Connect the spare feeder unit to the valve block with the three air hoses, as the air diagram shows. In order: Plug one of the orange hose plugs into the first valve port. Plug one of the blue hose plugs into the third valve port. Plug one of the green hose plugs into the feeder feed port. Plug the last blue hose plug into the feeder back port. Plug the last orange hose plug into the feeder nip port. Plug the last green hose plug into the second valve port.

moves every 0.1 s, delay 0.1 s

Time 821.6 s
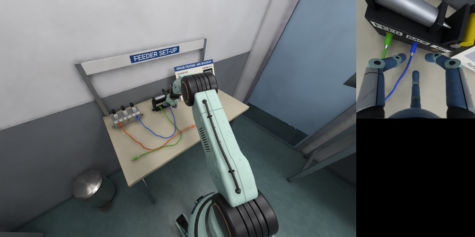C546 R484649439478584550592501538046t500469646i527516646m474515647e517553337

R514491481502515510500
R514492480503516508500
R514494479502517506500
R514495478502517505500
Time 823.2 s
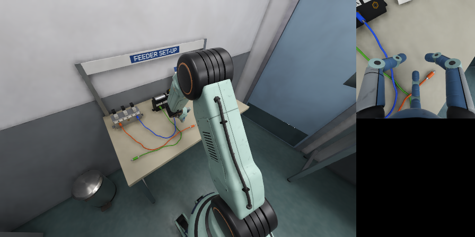C546 R510645403528574561581516444046t500469646i527515646m474515647e514530316

R510506485493517497500
R510507486492518498500
R509508488491517499500
R509509489490517500500
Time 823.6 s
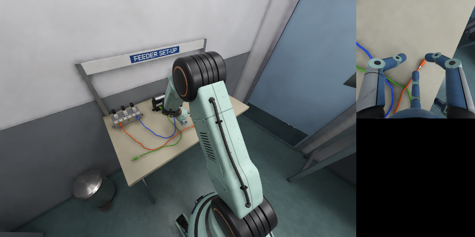C546 R515648396545578544565506424046t500469646i527515646m474515647e511533317

R508511490490516501500
R506512492490515503500
R505513494490516504500
R504511497492513503500
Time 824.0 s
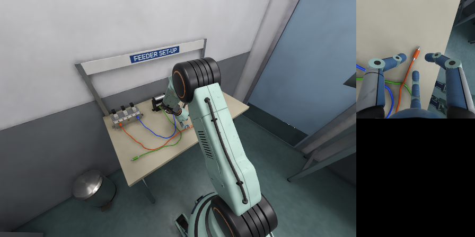C546 R518653392550584520544495410046t500469646i527515646m474515647e511537322

R502509500494509503500
hold
R500501500499501501500
hold
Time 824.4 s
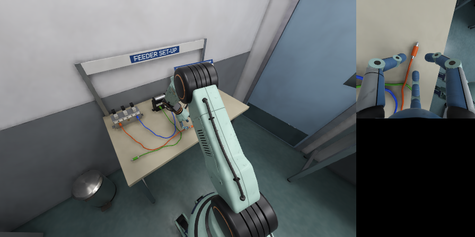C546 R519656391548587508534490407046t500469646i527515646m474515647e512542327

hold
R508508503500499500500t500505500i496498500m504497500
R515516505500498500500
R514519505500497500500m504497500
